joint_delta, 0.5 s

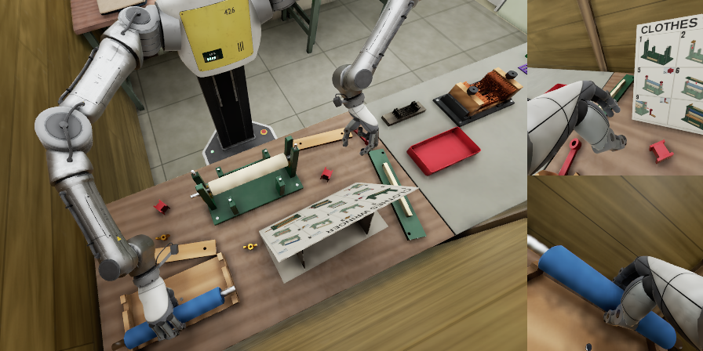R joints 79 58 -107 55 -139 6 -103, 856 -437 896, 41 0 -91, 91 0 41, 39, tips 13 18 134, 25 73 135, 7 74 135, -12 76 131. L joints 107 70 -125 120 -139 51 -37, 596 287 954, 24 -30 -92, -78 -63 0, 46, tips 13 -20 134, 26 -81 135, 7 -82 135, -11 -44 71. Torso joints 727. Base. Camera 914 -155 1687, -42 13 -90, 39 92 -5

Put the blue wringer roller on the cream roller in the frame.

R503513511525496516494485t505543485i498478492m499487495r500494499 L499501500502498501502500t500500500m500500500r500500500
